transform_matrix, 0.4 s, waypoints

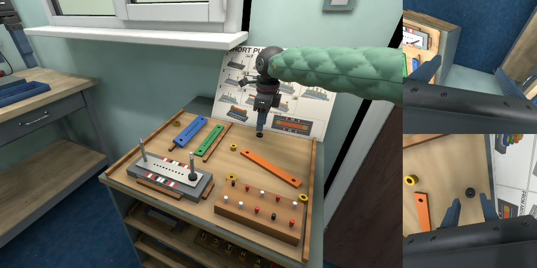R 937 -132 59, -1 0 -100, 100 -9 -1, 40. L 590 405 324, 0 0 -100, 0 100 0, 110. Base. Camera 310 -170 431, 76 32 -56, 37 -93 -3
right matrix: 0.087 0.996 -0.006 0.937 0.996 -0.087 -0.001 -0.132 -0.002 -0.006 -1.000 0.059; gripper: 0.040
left matrix: -1.000 -0.001 -0.002 0.590 -0.001 1.000 -0.001 0.405 0.002 -0.001 -1.000 0.324; gripper: 0.110
base: 0.000 0.000 0.000

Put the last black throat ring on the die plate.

right matrix: 0.088 0.996 -0.001 0.938 0.996 -0.088 -0.002 -0.131 -0.002 -0.001 -1.000 0.025
left matrix: -1.000 -0.001 -0.002 0.589 0.000 1.000 -0.002 0.404 0.002 -0.002 -1.000 0.324
